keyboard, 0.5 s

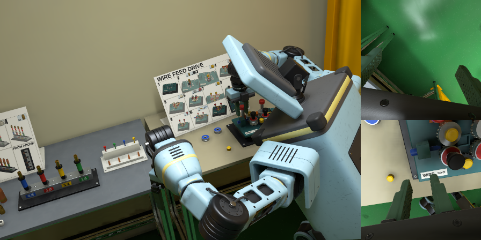R 134 970 1492, 1 100 0, 94 -1 35, 28. L -152 870 925, 0 100 0, -53 0 -85, 110. Base. Camera 1118, -8 54 83, 99 14 0

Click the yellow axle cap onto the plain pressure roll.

R> a60 f79 s53
